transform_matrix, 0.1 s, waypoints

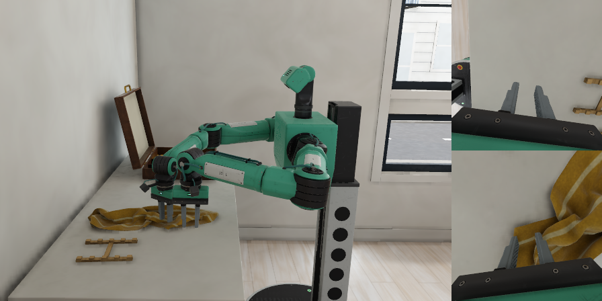R 604 232 41, -1 1 -100, 79 -61 -1, 30. L 492 480 134, 1 0 -100, 100 0 1, 28. Base. Camera 405 1667 686, -2 -97 -25, -100 1 2
right matrix: 0.608 0.794 -0.007 0.604 0.794 -0.608 0.008 0.232 0.002 -0.010 -1.000 0.041; gripper: 0.030
left matrix: -0.004 1.000 0.015 0.492 1.000 0.004 -0.003 0.480 -0.003 0.015 -1.000 0.134; gripper: 0.028
base: 0.000 0.000 0.000

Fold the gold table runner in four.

right matrix: 0.572 0.820 0.000 0.606 0.820 -0.572 0.012 0.233 0.010 -0.007 -1.000 0.022
left matrix: -0.004 1.000 0.015 0.493 1.000 0.004 -0.003 0.480 -0.003 0.015 -1.000 0.134
